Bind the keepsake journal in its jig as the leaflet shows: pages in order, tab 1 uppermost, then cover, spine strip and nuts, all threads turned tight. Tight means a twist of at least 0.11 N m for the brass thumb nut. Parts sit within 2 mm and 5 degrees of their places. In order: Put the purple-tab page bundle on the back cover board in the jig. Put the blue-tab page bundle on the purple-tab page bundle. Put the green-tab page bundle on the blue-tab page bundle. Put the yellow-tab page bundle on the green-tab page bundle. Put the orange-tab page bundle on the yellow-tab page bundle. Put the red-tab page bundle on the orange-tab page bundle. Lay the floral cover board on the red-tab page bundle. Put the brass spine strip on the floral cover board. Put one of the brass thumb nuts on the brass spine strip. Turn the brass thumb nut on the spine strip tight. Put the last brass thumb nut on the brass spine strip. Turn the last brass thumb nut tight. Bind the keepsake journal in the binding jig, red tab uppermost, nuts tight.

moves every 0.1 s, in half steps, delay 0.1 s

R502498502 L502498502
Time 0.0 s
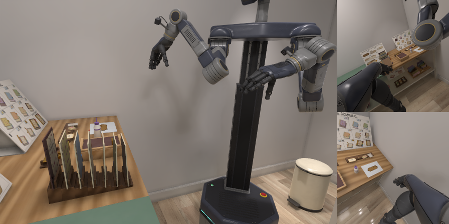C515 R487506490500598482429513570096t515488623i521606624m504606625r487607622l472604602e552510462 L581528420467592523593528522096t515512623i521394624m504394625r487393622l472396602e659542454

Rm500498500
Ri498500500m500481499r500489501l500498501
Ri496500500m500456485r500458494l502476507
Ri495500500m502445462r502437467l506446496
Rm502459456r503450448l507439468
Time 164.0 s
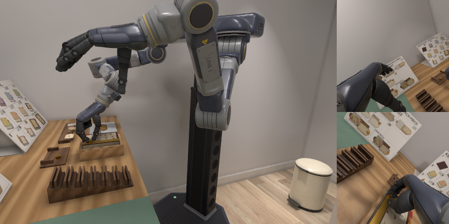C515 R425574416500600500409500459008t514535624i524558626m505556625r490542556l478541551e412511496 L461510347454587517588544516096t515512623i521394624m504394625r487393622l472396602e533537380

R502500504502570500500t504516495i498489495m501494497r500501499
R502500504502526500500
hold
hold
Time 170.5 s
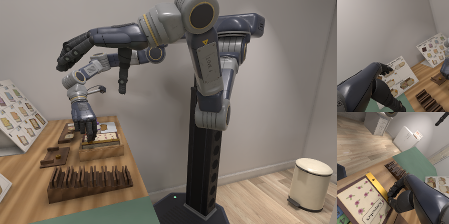C515 R426573416500600500554500416000t514540622i523552624m506558625r490541558l479541552e409502511 L461510347453587517588544516096t515512623i521394624m504394625r487393622l472396602e533537380

R498504504500540500500t502508497i499497498m500494497r500501499
R498504504500534502500t503509497i499496498m500493497e498448486 Le500498500
R498504504500534502500l500501499e500436472
R498504502500534500500r500501499e504424460
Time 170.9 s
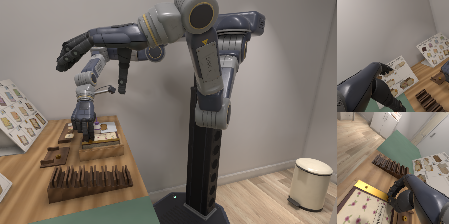C515 R426574416501600500524500403000t514540622i523552624m506558625r490542558l478541552e408490511 L461510347453587517588544516096t515512623i521394624m504394625r487393622l472396602e533537380

R500504504500534500500t503509496
R500504504502536500500r500501499
R502504506502538500500
R500504506500540500500e494552516
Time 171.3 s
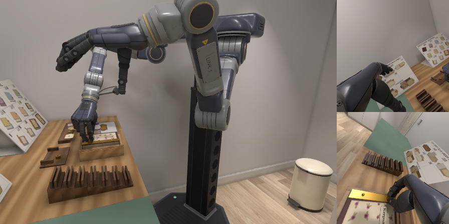C515 R426574416501600500495500400000t514540622i523551624m506558625r490543557l478542551e409479505 L461510346454587517588544516096t515512623i521394624m504394625r487393622l472396602e533537380

R500504504500542500500
R500504504502542502500
R500504504502560502500e500556484
R500504504502588500500
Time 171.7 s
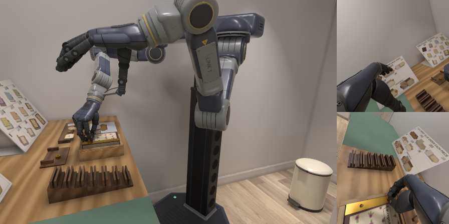C515 R426574416501600500465500406000t513540622i523551624m506558625r490543556l478542551e408490508 L461510347454587517588544516096t515512623i521394624m504394625r487393622l472396602e533537380

R500504502502604500500e511568424
R500504502502610500500e517556406
R500504504502612500500
R500504504502610500500e535550406
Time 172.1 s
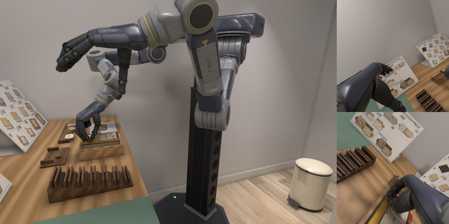C515 R426573416500600499417500444000t513540622i523551624m506558625r490543556l478542551e410503495 L461510347454587517588544516096t515512623i521394624m504394625r487393622l472396602e533538380

R502504504502582500500
R504504506502538500500
hold
hold
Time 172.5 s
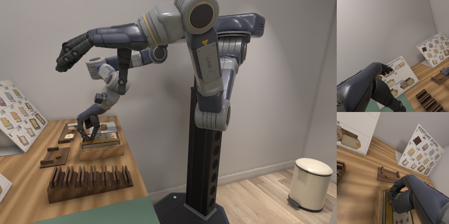C515 R425573416500600499400500509000t513540622i523551624m506558625r490543556l478542551e415510481 L461510346454587517588544516096t515512623i521394624m504394625r487393622l472396602e533537380

hold
Rt503507498i499499499m500494497r500499500
Rt502499501i500506501m500500499r500498504l501498503
Rt502490502i502513502m500506500r500498507l501498506
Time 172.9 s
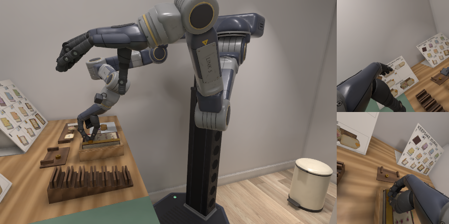C515 R425573416500600499400500510000t513540622i523551624m506558625r490543556l478542551e415510481 L461510347454587517588544516096t515512623i521394624m504394625r487393622l472396602e533537380

R502504504t501487503i502514502m500508501r500498508l501498507
Rt501485503i501513502m500507501
Rt501484503i499505500r500499503l500499502
Rt501483503i499501500l500500501
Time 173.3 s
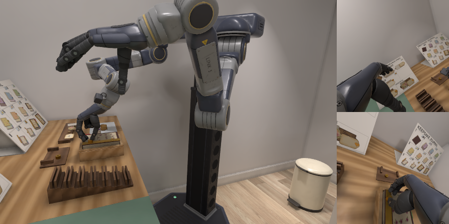C515 R425573416500600499401500510015t515536622i525567626m506566626r490540565l479539559e415510481 L461510347454587517588544516096t515512623i521394624m504394625r487393622l472396602e533537380

Rr500500501l500500501
R500500502500474500500t499501500i500499500
R500498502500434500500t499505500e475470550
R500496502500408502500t499505499
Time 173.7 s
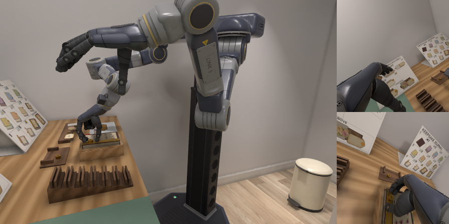C515 R426574416500600500400500502030t516522625i524567626m506567626r490540566l479539560e415510483 L461510346454587517588544516096t515512623i521394624m504394625r487393622l472396602e533537380

R500498504500402502500e471454586
R500498504500400500500
R500498502500400500500e485444580
R502498502500404500500
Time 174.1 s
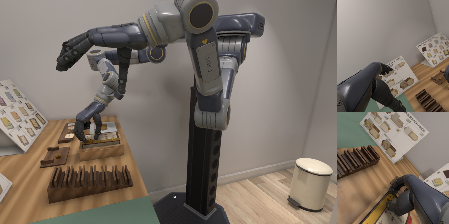C515 R426574416500600501423501436025t515527624i524566626m506567626r490540566l479539560e409501500 L461510347453587517588544516096t515512623i521394624m504394625r487393622l472396602e533537380

R502498502500408500500e498424532 Le500498498
R500498502498420500500
R500496500496444500500e508420476
R500496498498460500500e510434466
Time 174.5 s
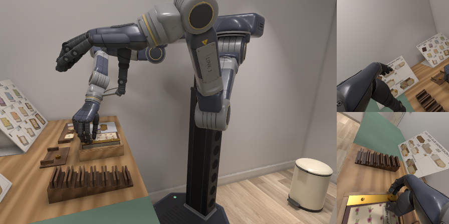C515 R426575417500600501485501401025t515527624i524566626m506567626r490540566l479539560e408485507 L461510347454587517588544516096t515512623i521394624m504394625r487393622l472396602e533537380

R498496498498468500500e506468482
R496496498498470500500e496520514
R498500502500468502500
R502500504500462500500e492598544
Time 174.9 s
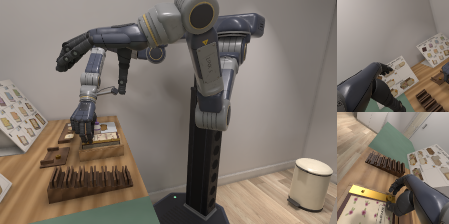C515 R425574416500600500510500401025t515527624i524566626m506567626r490540566l479539560e409478505 L461510346454587517588544516096t515512623i521394624m504394625r487393622l472396602e533537380

R502500502500448500500e500630544
R502498502500438500500e510632522
R502500502500428502500e514602486
R500502502500416502500
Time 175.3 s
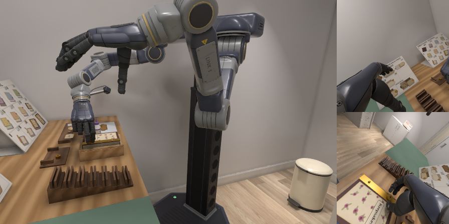C515 R425574416501600500543500410025t515527624i524566626m506567626r490540566l479539560e409502513 L461510347454587517588544516096t515512623i521394624m504394625r487393622l472396602e533537380

R502500500502404502500
R504500500502400502500e507502400
R504500502500416498500
R500500502496454492500
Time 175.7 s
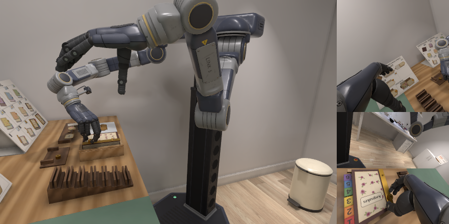C515 R425574416500600500594500465025t515527624i524566626m506567626r490540566l479539560e411510499 L461510346454587517588544516096t515512623i521394624m504394625r487393622l472396602e533537380

R498502502496486488500
hold
hold
hold
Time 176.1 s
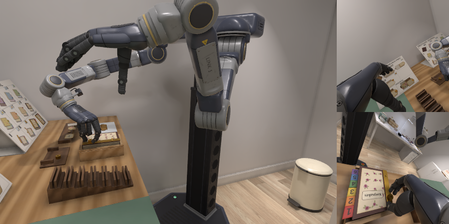C515 R425575416507600498597493477025t515527624i524566626m506567626r490540566l479539560e412512492 L461510347454587517588544516096t515512623i521394624m504394625r487393622l472396602e533537380

hold
R502498502t500504500i500494500m500494500
R502498504
Rt500504500i500494500m500494500
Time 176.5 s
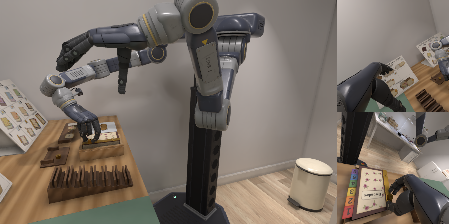C515 R425575416507600498597493477020t515529624i524563626m506564626r490540566l479539560e412512492 L461510347454587517588544516096t515512623i521394624m504394625r487393622l472396602e533537380

Rt500504500i500494500m500494500
R502500502t500504500i500494499m500494499
Rt500504500i500498499m500499499
Rt501507498i499496499m500496498r500500499l500500499
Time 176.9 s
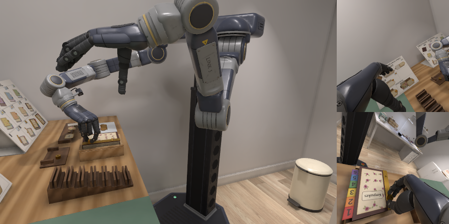C515 R426575416507600498597493477012t515532625i524558626m507559626r490540566l479539560e412512493 L461510347454587517588544516096t515512623i521394624m504394625r487393622l472396602e533537380

Rt502516494i498492497m499492496r500500497l500500497
Rt503523490i497487495m499487494l501500497
Rt502522491r500500497
R502498502500506500500m499487494r500500497l501501498
R502498502500520500500t502522492l500500498e496498520
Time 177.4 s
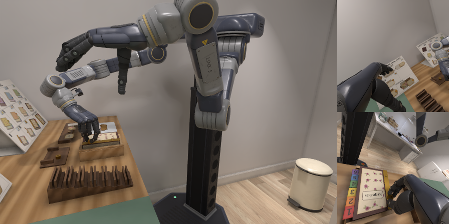C515 R425575417507600499597493476008t515534623i524557625m506558625r490540563l479539557e412512493 L461510347454587517588544516096t515512623i521394624m504394625r487393622l472396602e533537380

R502498502500534500500t503522492r500500497l500500498
R502498502500538500500r500500497l500500498
R502498502498538500500
R500498502498540500500r500501498l500501498
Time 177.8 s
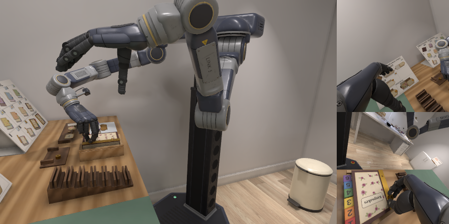C515 R426575417506600497588493453007t514534624i524556625m505558625r490540559l479540554e411512500 L461510347454587517588544516096t515512623i521394624m504394625r487393622l472396602e533538380

R500498502500540500500e498498538
R502498502500538500500
R502498502498538500500r500501498l500501499
R502498502498538500500
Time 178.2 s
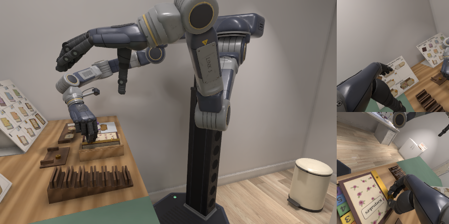C515 R426575417505600495571493429007t514535624i524556625m505558625r490541558l479541552e411513509 L461510347454587517588544516096t515512623i521394624m504394625r487393622l472396602e533538380

R500498502500538500500e500488528
R500498502500538500500r499502499l500501499
R500498502500538500500
R502498500500538500500e496476518
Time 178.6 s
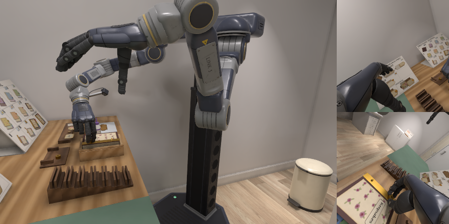C515 R426575417503600494547493412007t514535624i524556625m505558625r490542556l478542551e411511516 L461510347454587517588544516096t515512623i521394624m504394625r487393622l472396602e533537380

R502498500498534500500
Rt503516494i498491497m501490495
Rt503514495i498492497m501491496
Rt503517494i497491497m501490495
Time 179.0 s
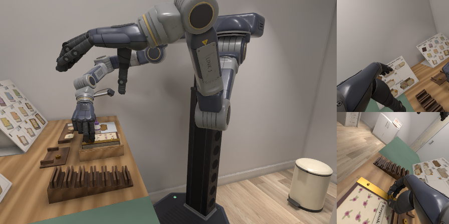C515 R426575417502600493530493405008t514534624i525556625m506558625r490543556l478542551e411507519 L461510347454587517588544516096t515512623i521394624m504394625r487393622l472396602e533537380

Rt502515495i497492497m500491496
R502498502500506500500
R500498502502522500500e494472496
R500498502502534500500
R502498502500538500500t504518494i498490496m499489495
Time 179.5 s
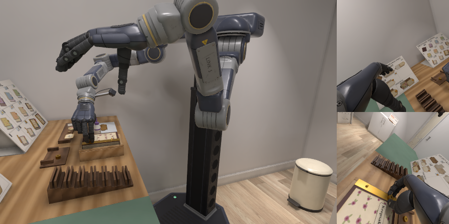C515 R426575416501600494520494402009t513534624i524557626m507559626r490543556l478542551e410504519 L461510347454587517588544516096t515512623i521394624m504394625r487393622l472396602e533537380

R502498504498540500500t505520493i498489496
R502498504500540500500t506522491i498488495m499487493
R502498502500538500500
R502498502500538500500t506521492
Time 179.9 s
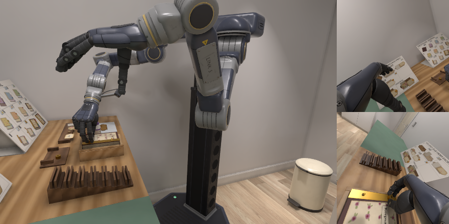C515 R426575417499600494491494401007t513535623i525556625m506559626r490543556l478542551e410502519 L461510346454587517588544516096t515512623i521394624m504394625r487393622l472396602e533537380

R502498502500540500500e510548498
R500498502500540500500
R500498502500540500500
R500498502500540500500
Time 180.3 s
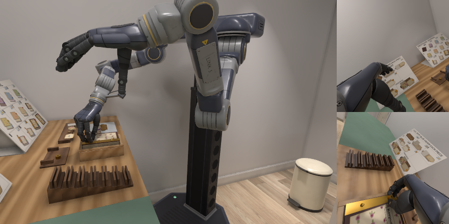C515 R426575416498600494462493408007t513535623i525556625m506559625r490543556l478542551e412513519 L461510346454587517588544516096t515512623i521394624m504394625r487393622l472396602e533537380

R502500502500540500500t507520493i496490496m499487494
R502500502500538500500t506516495i497492497m499489495
R500500502500538500500t507518493i497490496m499488494e508524466
R500500504500540500500t507520492i497488495m500487494
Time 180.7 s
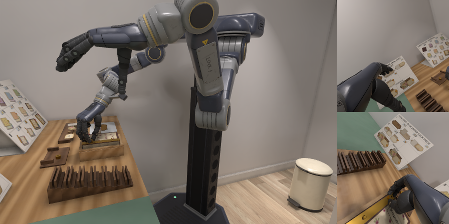C515 R426575416496600494437493423008t513535624i524556625m506559625r490543556l478542551e416523515 L461510346454587517588544516096t515512623i521394624m504394625r487393622l472396602e533537380

R502498504502540500500t508522491
R502498502502538500500
R502500502500532500500m499486494
R502500504500518500500
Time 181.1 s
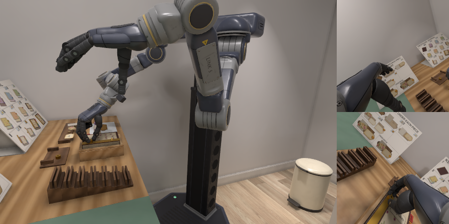C515 R426575416495600496417493444008t513535623i524556625m507559626r490543556l478542551e418528507 L461510346454587517588544516096t515512623i521394624m504394625r487393622l472396602e533537380

hold
hold
R500498502500516500500e500500478
R500498502500532500500
